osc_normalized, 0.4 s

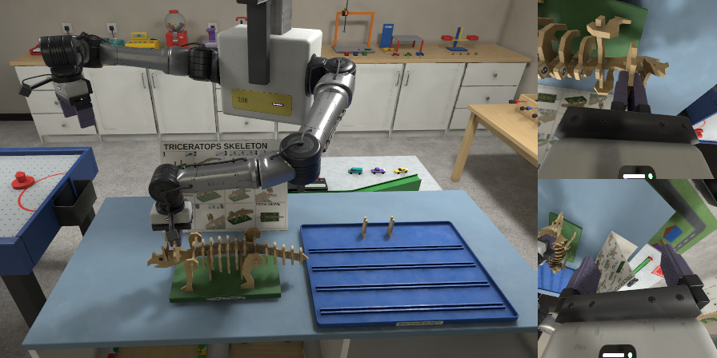R 463 -388 420, 0 0 -100, -40 -91 0, 94. L 562 -62 163, 0 1 -100, 40 -92 0, 6. Base. Camera 1171 410 813, -80 -28 -53, -34 94 0

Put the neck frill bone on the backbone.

[0.000, 0.000, 0.000, 0.000, 0.000, 0.000, -1.00, -0.001, 0.001, -0.011, 0.000, 0.000, 0.000, 0.56, 0.000, 0.000, 0.000]
